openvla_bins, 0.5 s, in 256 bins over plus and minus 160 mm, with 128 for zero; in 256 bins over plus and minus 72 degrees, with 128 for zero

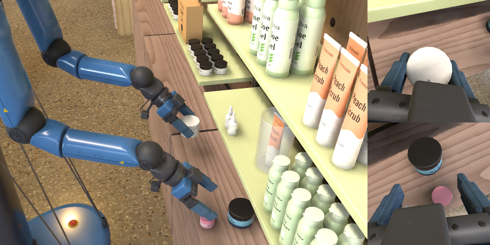R 75 213 1053, 73 58 36, -7 59 -81, 94. L 25 14 1250, 70 68 24, -27 56 -78, 65. Camera 1664, 1 -81 -59

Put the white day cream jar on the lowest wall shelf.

128 128 128 128 128 128 255 144 50 99 129 123 124 150
